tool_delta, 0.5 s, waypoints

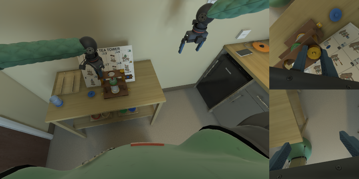R 348 468 608, 0 100 0, 98 0 19, 110. L -232 559 488, 0 100 0, -74 0 67, 29. Base. Camera 807, 0 84 55, 100 0 0

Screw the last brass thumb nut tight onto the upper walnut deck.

R500501500499500500500 L499501500500501406515 B500500500
